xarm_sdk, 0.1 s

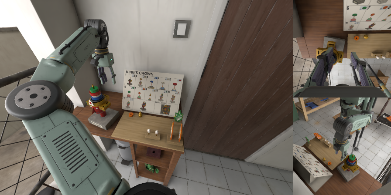R 747 265 282, -1 0 -100, -15 -99 0, 49. Camera 242 7 568, 79 7 -61, 8 -100 0
arm.set_servo_cartesian([747.3, 264.8, 282.5, -179.8, 0.3, -8.6])
arm.set_gripper_position(345)

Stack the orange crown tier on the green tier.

arm.set_servo_cartesian([747.9, 232.8, 239.5, -180.0, 0.1, -8.6])
